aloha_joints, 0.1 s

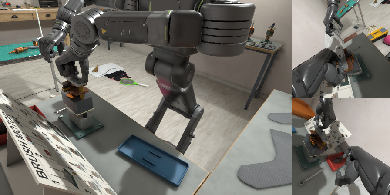R joints 108 78 -123 124 59 -22 29, 436 -246 1021, 25 17 -95, 78 54 31, 33, tips 15 13 109, 15 80 110, 7 43 74, -10 40 66, -22 39 59. L joints 91 26 -96 94 101 -49 -19, 451 -27 1022, 1 1 -100, -14 99 1, 0, tips 17 -35 106, 19 -55 108, 6 -45 63, -10 -42 56, -22 -41 51. Torso joints 361. Base. Camera 694 490 1303, -64 -56 -52, -69 72 6
[1.595, 0.457, -1.668, 1.640, 1.765, -0.860, -0.332, 0.00, 0.017, -0.035, 0.106, 0.019, -0.055, 0.108, 0.006, -0.045, 0.063, -0.010, -0.042, 0.056, -0.022, -0.041, 0.051, 1.884, 1.369, -2.152, 2.168, 1.029, -0.391, 0.514, 0.35, 0.015, 0.013, 0.109, 0.015, 0.080, 0.110, 0.007, 0.043, 0.074, -0.010, 0.040, 0.066, -0.022, 0.039, 0.059, 0.361, 0.000, 0.000, 0.000]

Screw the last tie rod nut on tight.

[1.464, 0.359, -1.474, 1.416, 1.953, -1.184, -0.922, 0.00, 0.018, -0.041, 0.103, 0.021, -0.047, 0.103, 0.006, -0.045, 0.063, -0.011, -0.043, 0.055, -0.021, -0.041, 0.052, 1.888, 1.370, -2.153, 2.168, 1.036, -0.391, 0.507, 0.35, 0.015, 0.014, 0.109, 0.015, 0.080, 0.110, 0.007, 0.043, 0.074, -0.010, 0.040, 0.065, -0.021, 0.039, 0.059, 0.360, 0.000, 0.000, 0.001]
